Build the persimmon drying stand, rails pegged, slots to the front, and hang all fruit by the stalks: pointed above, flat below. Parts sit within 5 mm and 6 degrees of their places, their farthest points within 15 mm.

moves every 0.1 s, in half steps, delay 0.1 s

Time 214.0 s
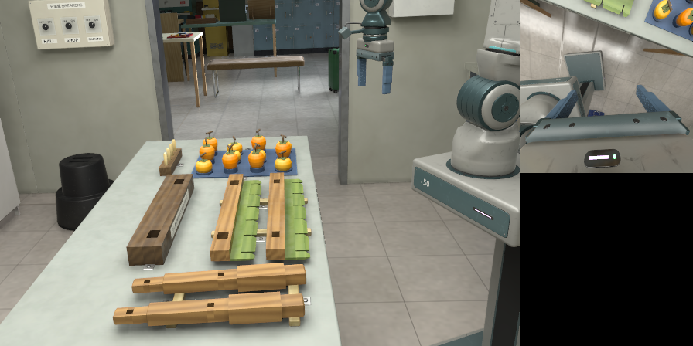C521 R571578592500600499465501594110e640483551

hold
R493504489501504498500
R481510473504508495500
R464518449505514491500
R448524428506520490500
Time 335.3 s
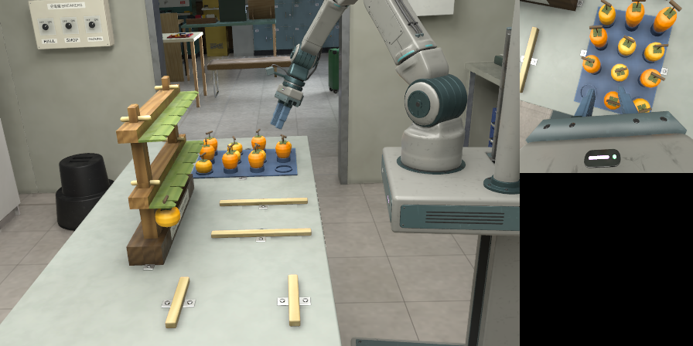C521 R505616645458589483471505596042e568504606

R531532591494480523500
R527530580494482523500
R519522558496486517500
R512514536497492510500
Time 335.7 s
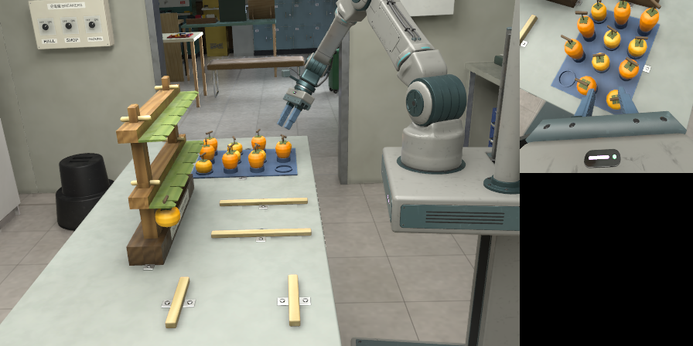C521 R512623667446579471456502590042e575518625

R504506514
R500502503499500502500
hold
hold
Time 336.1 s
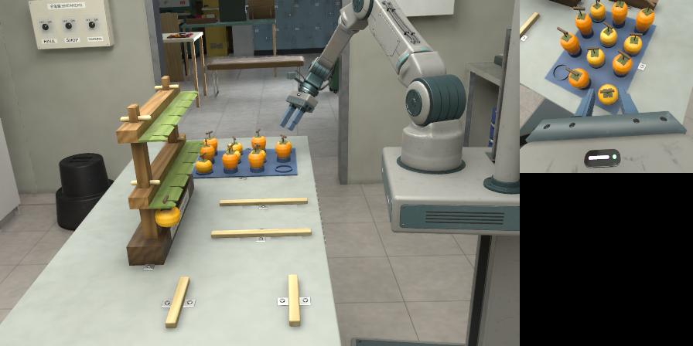C521 R513625671443576468452501588042e577524629

hold
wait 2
R500500497
hold
hold
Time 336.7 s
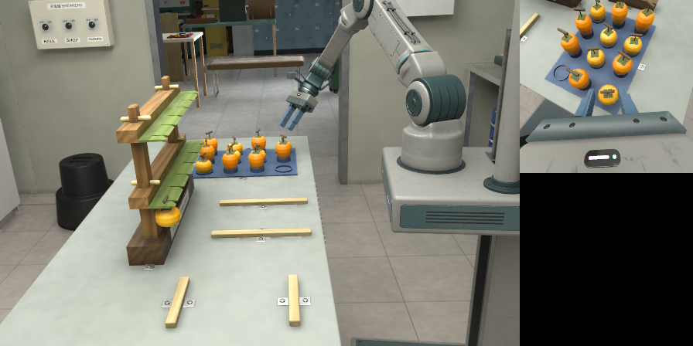C521 R513625671443576468453501588042e577524629

hold
R494514498
R487526494502500501500
R484534492
R487530494
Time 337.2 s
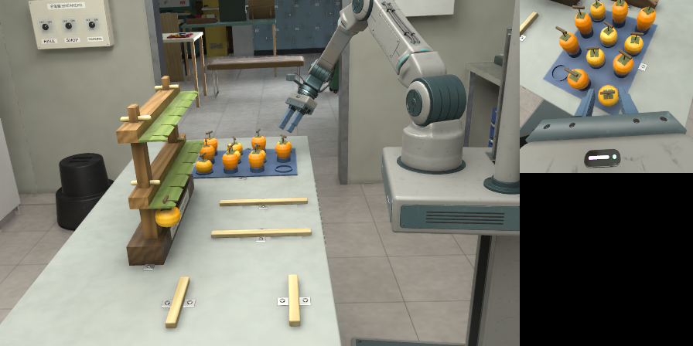C521 R512627671443576468453501588042e576525630

R493518496500498500500
hold
hold
hold
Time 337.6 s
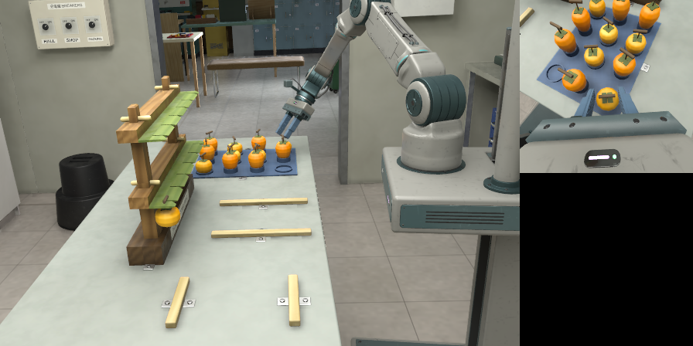C521 R510631670443576468452501588042e575527631

R500500500500500500488
hold
hold
hold
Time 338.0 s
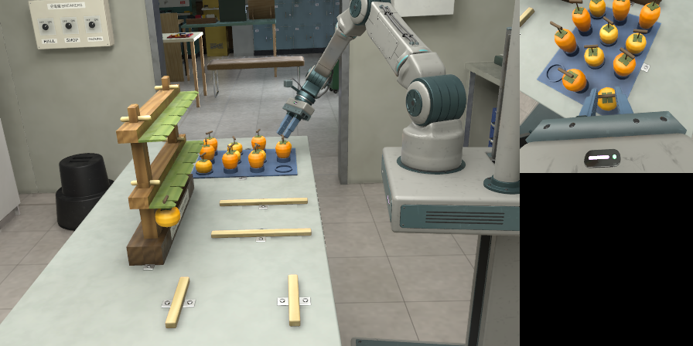C521 R510631670443576468452501588030e575527631

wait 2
R497482495504500498500
R487462487508500496500
R466444466519500490500
R448440446527500483500
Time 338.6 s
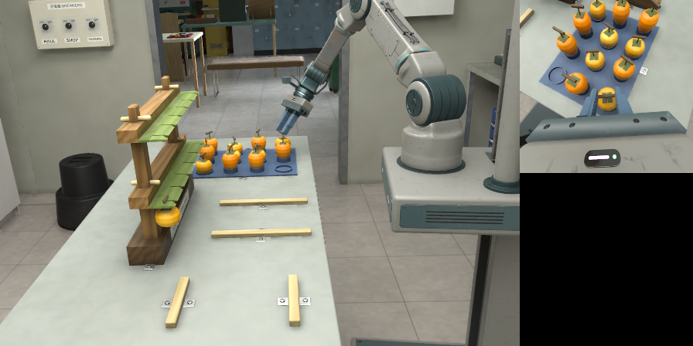C521 R509627668444578471452498588030e575524629

R435436435534500481500
R434436432535500483500
R437440429534500481500
R439444423534502481500e449444380
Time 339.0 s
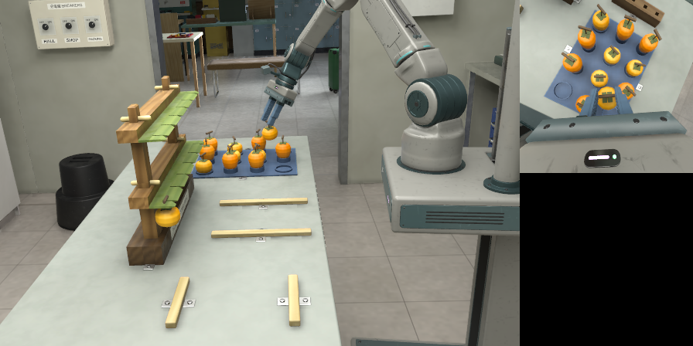C521 R496614655455589491451484586030e567508610

R441452414531504484500e455452379
R448458407529506487500
R457470399523508488500
R462480393520510491500
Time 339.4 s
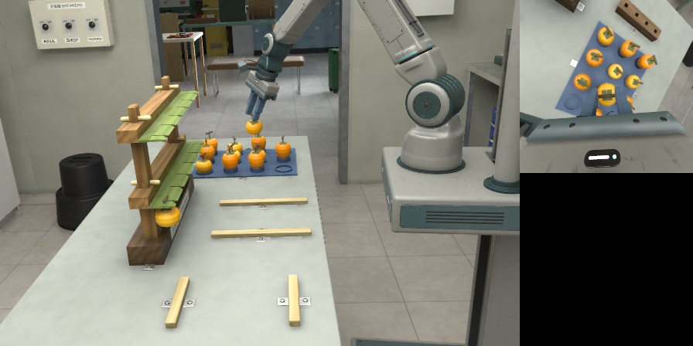C521 R485605638465593511451471582030e558498586

R469492388517510496500
R474500384513510497500
R478506383510512498500
R477508381508514499500
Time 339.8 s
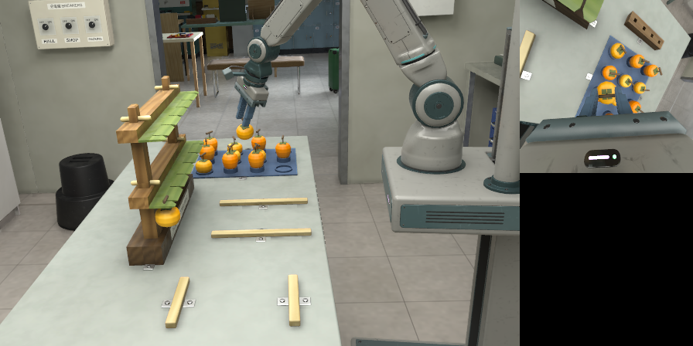C521 R480604615470592524456464582030e554494565

R477508381506514502500
R477508381501512506500e494510401
R475508380496512507500e498512409
R471508379494514510500e501514420
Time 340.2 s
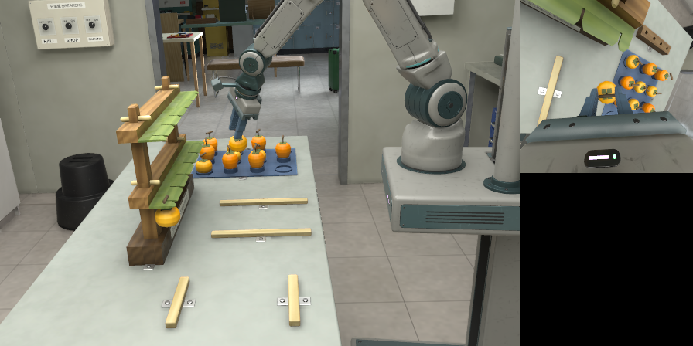C521 R475606592470591529464461585030e552495545

R466508378490514512500
R467508381487514515500
R464508381483514517500
R462506380481514520500
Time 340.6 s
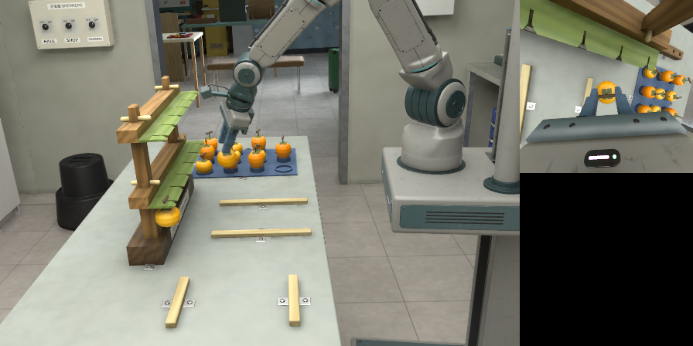C521 R469607567465590527477464590030e553497531

R459506380475514524500
R458506382471512525500
R457504383470512527500
R457504386470514527500
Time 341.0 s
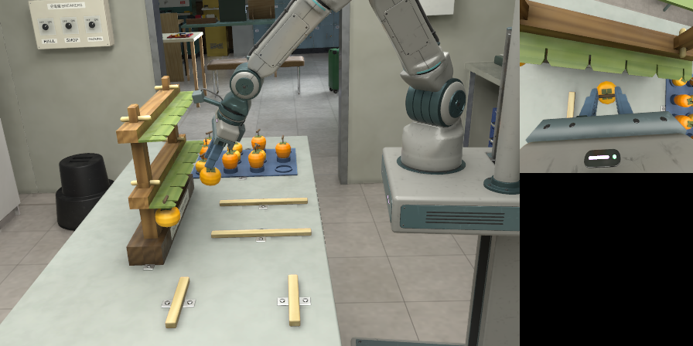C521 R461609543452587515491478597030e554499524

R462504390471514525500
R466504401475512524500
R472500427483508517500
R483500455488504511500
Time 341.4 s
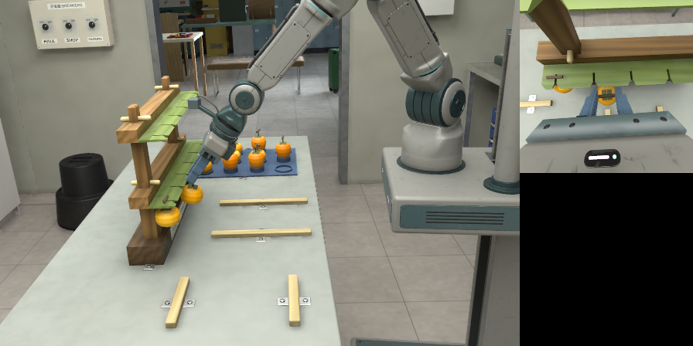C521 R453610522439579505503496600030e553502519

R493498481
R498498496
hold
hold
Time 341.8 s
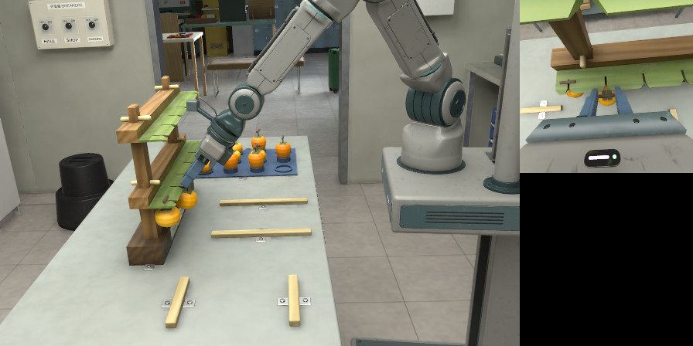C521 R451610518437577503504500600030e552503518

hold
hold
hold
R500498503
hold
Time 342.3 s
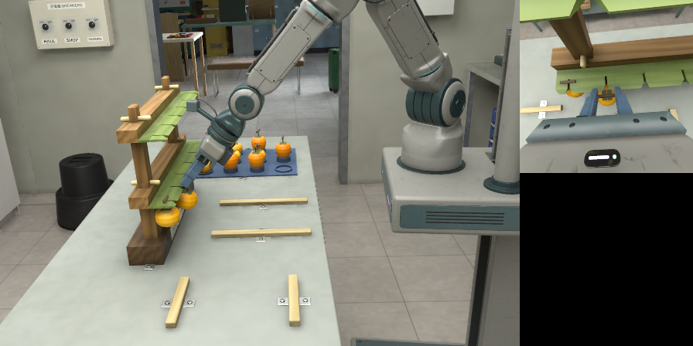C521 R451610518437577503504500600030e552503518

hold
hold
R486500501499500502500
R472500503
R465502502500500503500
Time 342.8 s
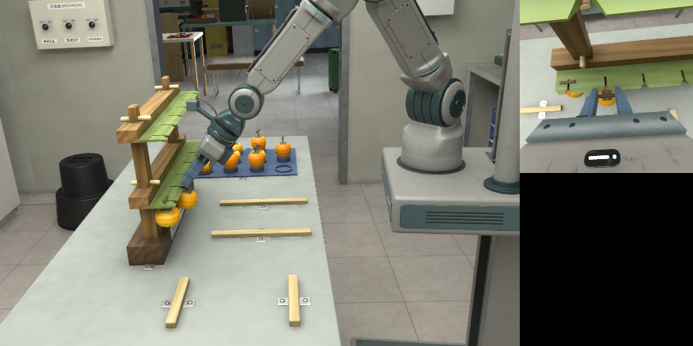C521 R451609518437577502504500600030e551503518

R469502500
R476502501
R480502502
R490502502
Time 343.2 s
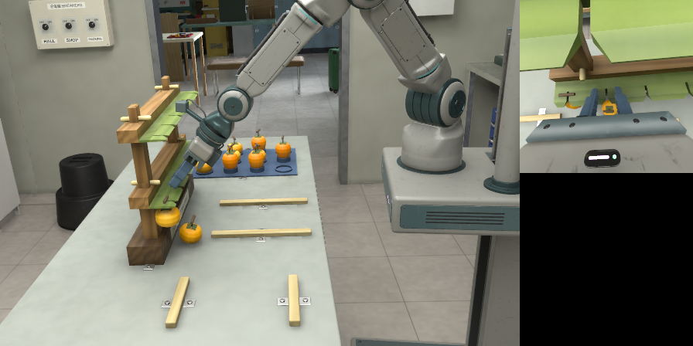C521 R445610518436577503504500600030e547506518

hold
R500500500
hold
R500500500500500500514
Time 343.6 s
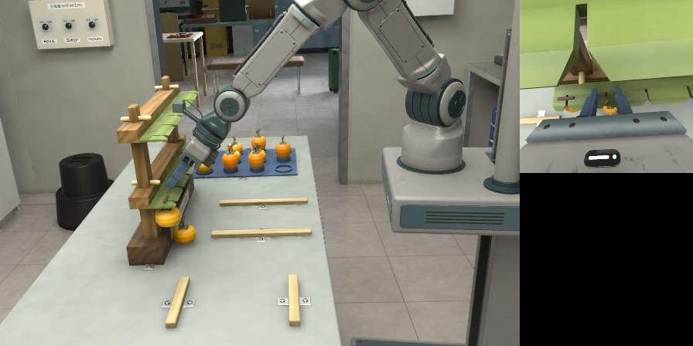C521 R443610518436576502504500600030e546506518

R516498500
R537496500
R554512498
R561536499500500503500
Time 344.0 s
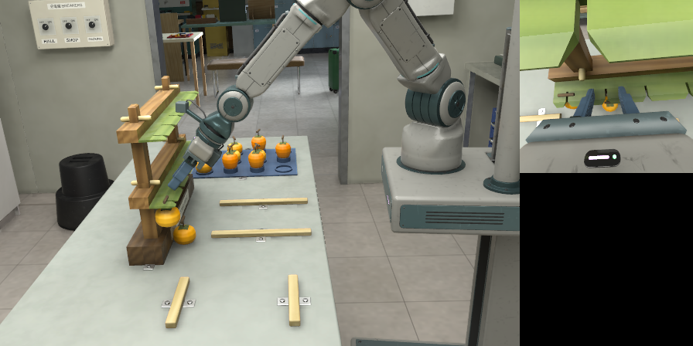C521 R446610518436576503504500600044e548505518

R550566503
R535582505500500503500
R519574503
R512550502499500502500
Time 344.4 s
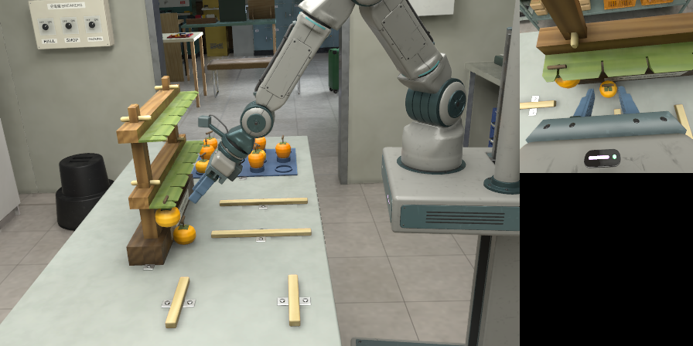C521 R455619519434575503504500600044e547506520

R507522501499500502500
hold
hold
hold
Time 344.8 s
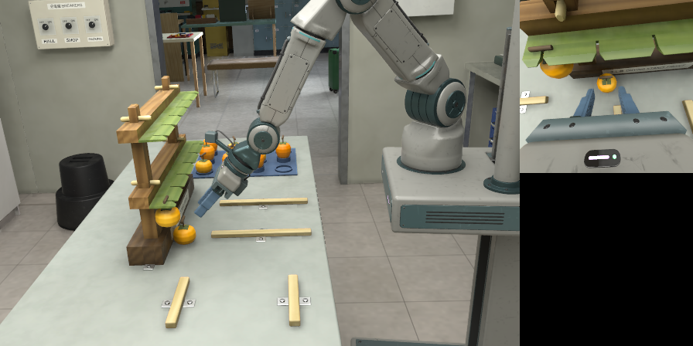C521 R458628519433575502504500600044e543508521

R500500500
hold
R500502497
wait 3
R480504502501500508497
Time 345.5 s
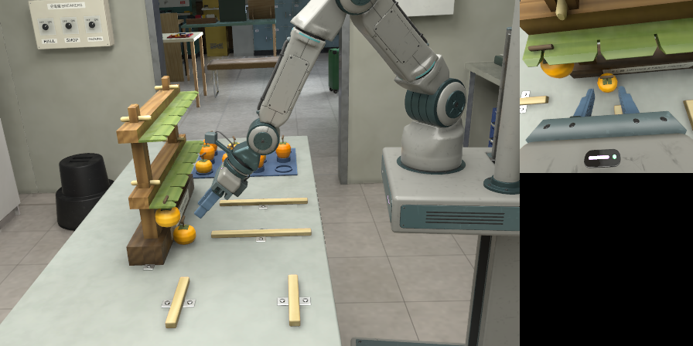C521 R458628519434575502504500600044e542509520

R461510504502500517500
R449516505502500520500
R455518504500498518500
R465516502
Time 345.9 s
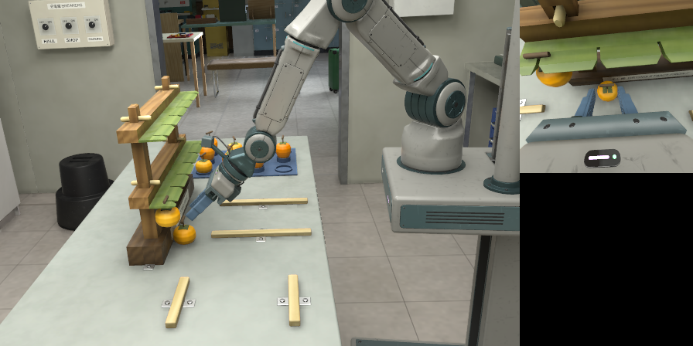C521 R453629519428570503504500600041e538513520

R475514502499500504500
R486508501
hold
R500500500
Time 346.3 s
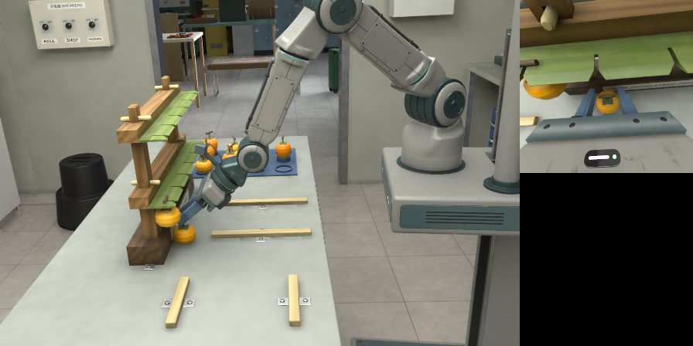C521 R446633520424565503504500600041e533518520

R500500500500500500489
hold
hold
hold
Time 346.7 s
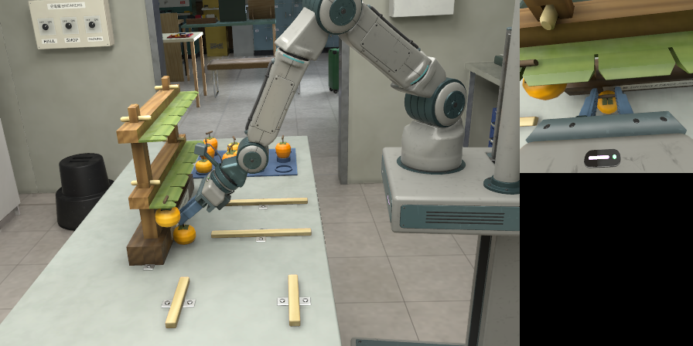C521 R446633519424565503504500600031e533518520

hold
hold
R516486500
R531468500
R543440502500502500500
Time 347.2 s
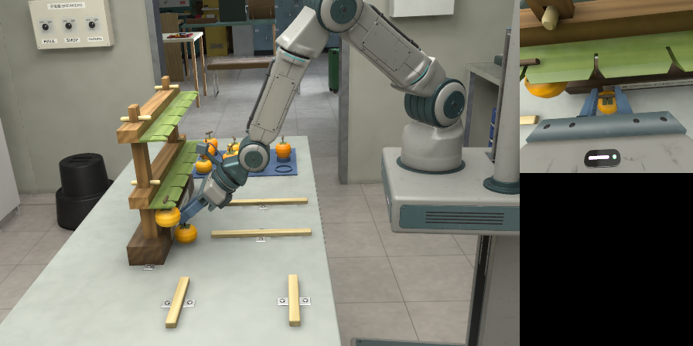C521 R446632520424565503504500600030e534517520

R541420503502504501500
R524410499
R504416493499500502500
R489440491499498502500
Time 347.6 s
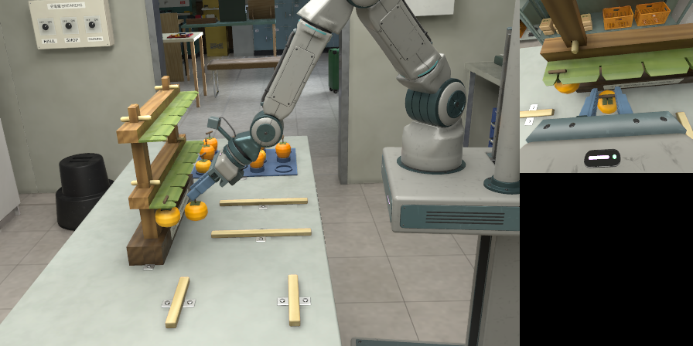C521 R454615519424564504505500600030e546506520

R485466493
R491488495
hold
R500498500
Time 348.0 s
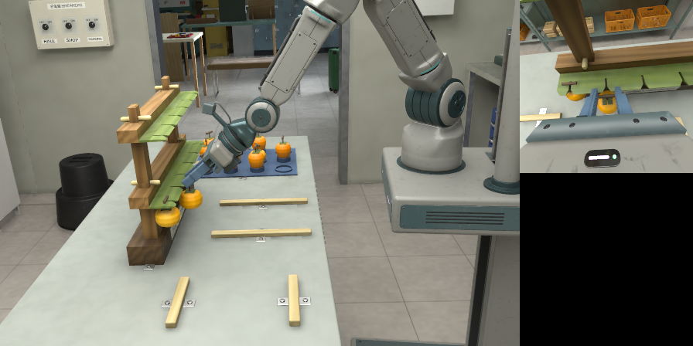C521 R452609518423564503504500600030e551502521

R500498500
R497500500
R486500501
R472500503
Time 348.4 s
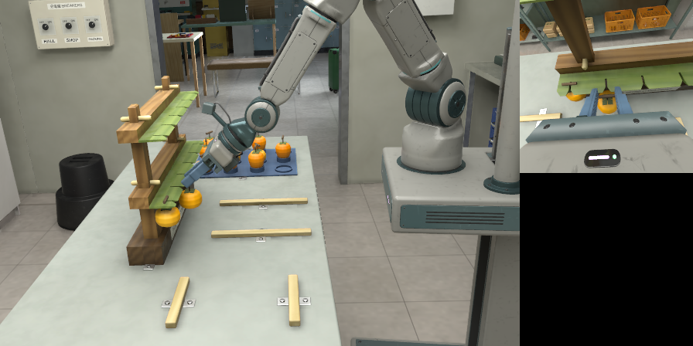C521 R452609518423564503504500600030e551502521

R465502502
R466502500500498500500
R474502499
R482502503
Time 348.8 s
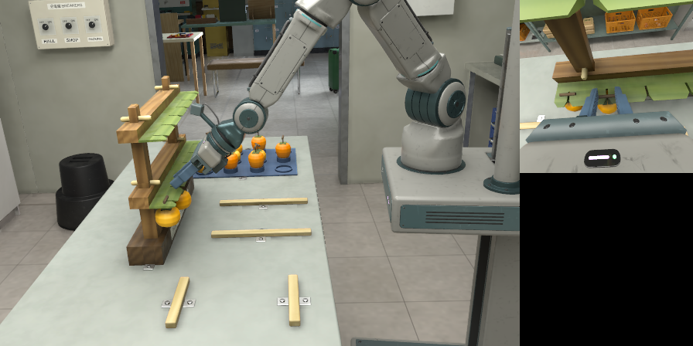C521 R445610518423564503504500600030e547505521

R490500499
R497500500500500500509
hold
hold
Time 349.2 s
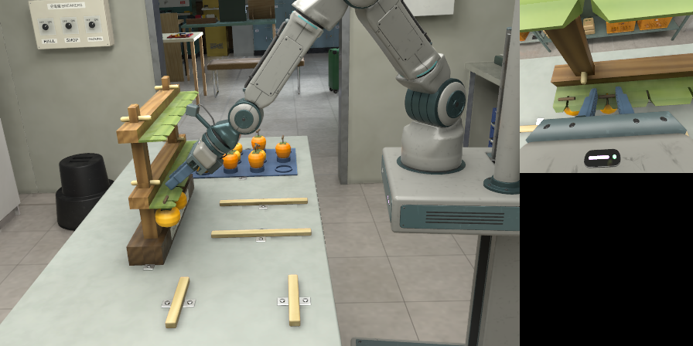C521 R443610518423564503503500600039e546506521

hold
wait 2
R513490506501500498500
R527482517504496495500
R534478549507492485500
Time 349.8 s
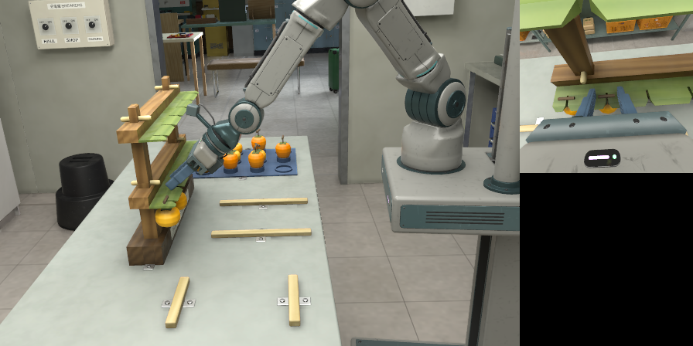C521 R443610519424564503503500600039e546505521

R532482587513488475500
R527484611517488467500
R528486617518486466500
R529488615514486467500
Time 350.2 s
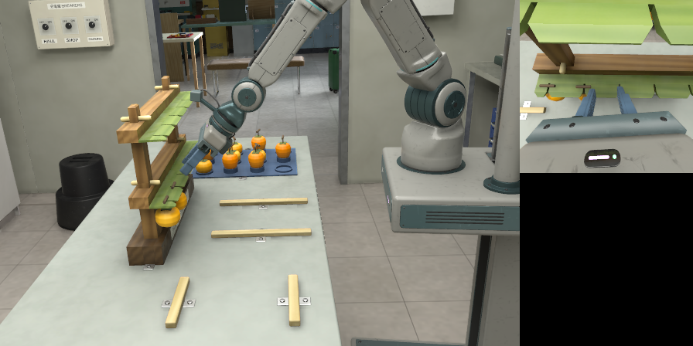C521 R449606530432573503497493600039e551498532

R532492618512488471500
R535496618508488475500
R537500612505490478500
R538506610498492483500
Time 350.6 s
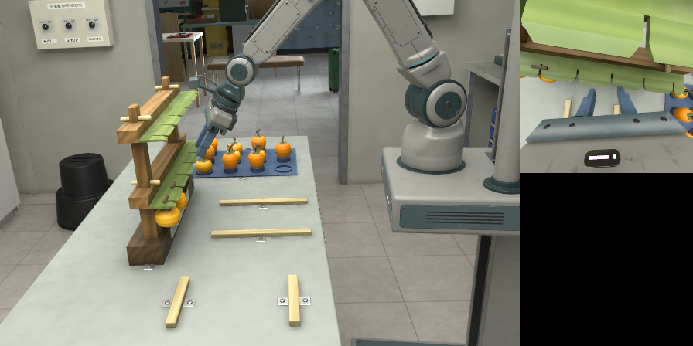C521 R456604556450587504484486598039e552495547

R540514609495494488500
R541518610491494489500
R542520608489496491500e507506582
R542522608490496494500e510510579
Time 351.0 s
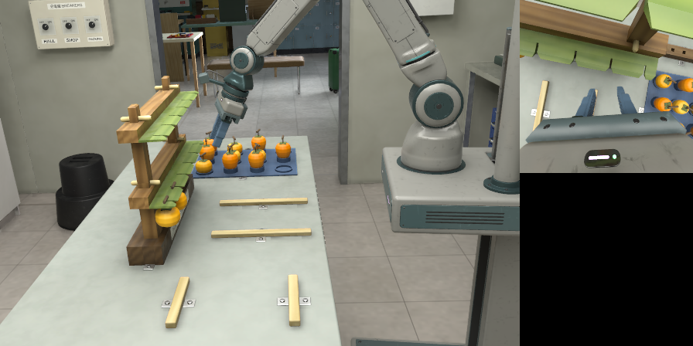C521 R464606579459591499477490597039e553495564

R542524606490494497500
R544524607488494498500
R541524607490494499503
R539526606492492504500
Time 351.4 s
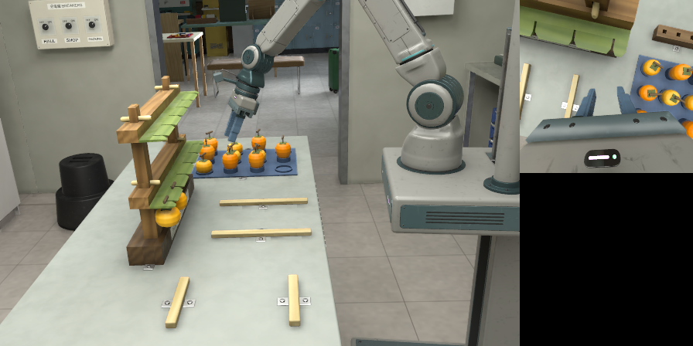C521 R471610597462592492474498596039e556497581

R539528603492490506500
R541528604491490511500
R538530605493490515500
R536530603493488518500
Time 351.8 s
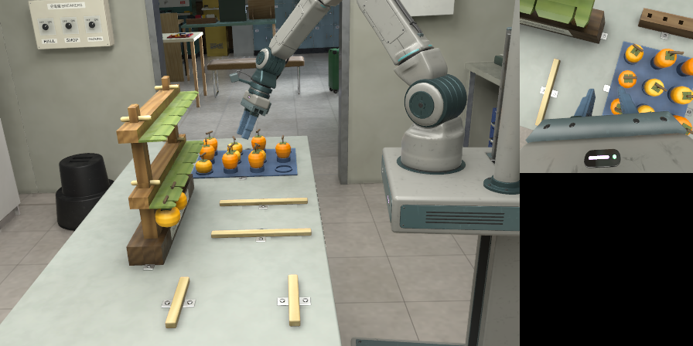C521 R480616621459589482467504594042e561503599

R536532600493486520500
R534532596494486523500
R530530585496488523500
R521520562497492519500
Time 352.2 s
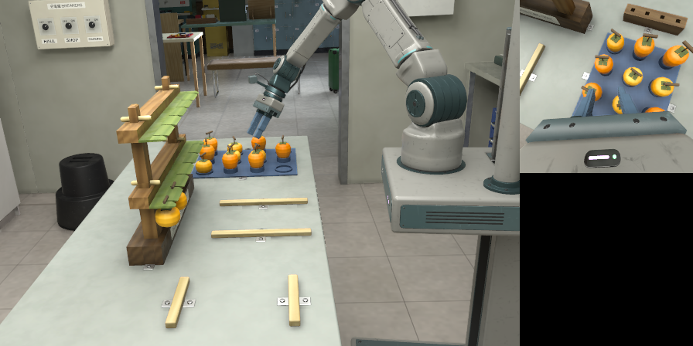C521 R486621639450583475460503591042e570514619

R512512536498496512500e518528531
R506504515
hold
R500500500500500500500
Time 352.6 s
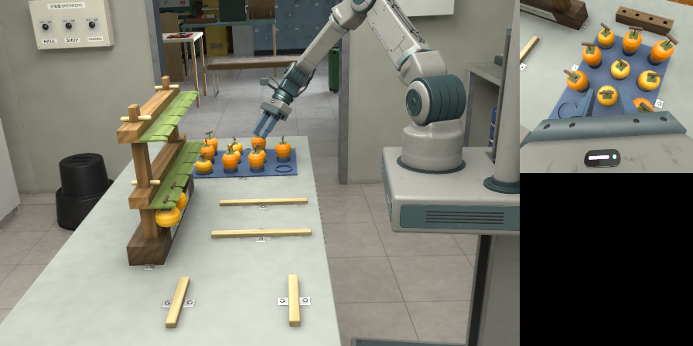C521 R490625651442576471455500589042e576521627

hold
R498502499
R493514496
R488526493
R486534491
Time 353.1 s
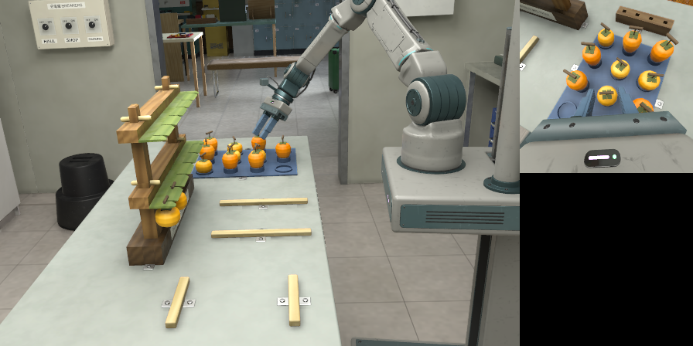C521 R490626651442576471455500589042e575522627

R488528493
R494518495
hold
R500500500
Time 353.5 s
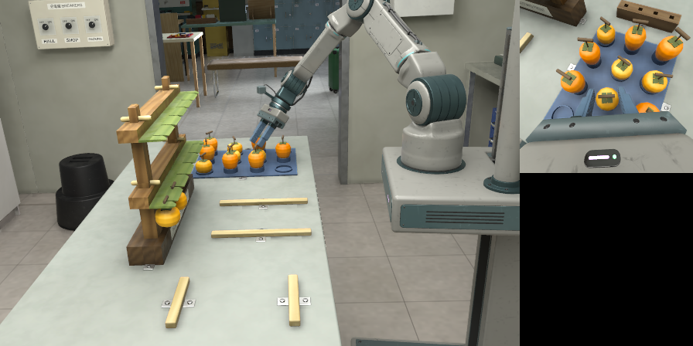C521 R488631649442576470455500589042e573526629

hold
R500500500500502500488
R500500500
hold
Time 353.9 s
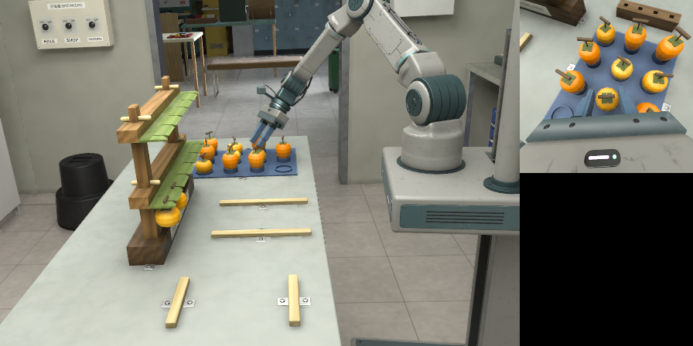C521 R488632649442576471455500589042e573526629

hold
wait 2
R503480497
R509458492500504500500
R528436479500510500500
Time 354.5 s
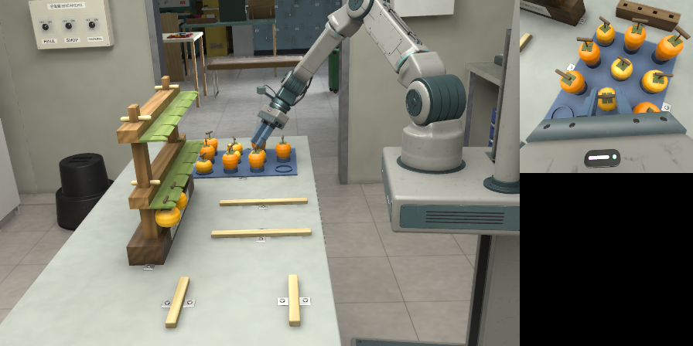C521 R488631649442576471456500590030e574525629

R545426465499516502500
R551420451499520502500
R544422438500518500500
R524436418
